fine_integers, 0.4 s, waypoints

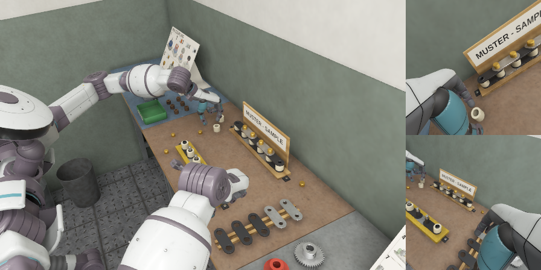R 635 -334 1024, -6 25 -97, 97 26 0, 54, tips 22 7 153, 21 108 155, 9 54 93. L 842 211 926, 0 1 -100, -100 0 0, 23, tips 21 -28 153, 22 -88 155, 9 -54 92. Base. Camera 391 -887 1693, 28 77 -58, 91 -41 -10
63527,-33418,102368,-17813,-23212,-2375,5364,2154,733,15333,2103,10845,15461,858,5430,9286,84233,21070,92596,-22250,22169,120,2317,2105,-2751,15294,2242,-8826,15484,861,-5390,9238,0,0,0

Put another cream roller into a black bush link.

63554,-33380,102434,-17804,-23208,-2384,5348,2170,725,15338,2100,10840,15464,860,5452,9274,86917,22021,90577,-22201,22089,-27,2324,2114,-2716,15292,2237,-8795,15484,858,-5400,9261,8,-12,0
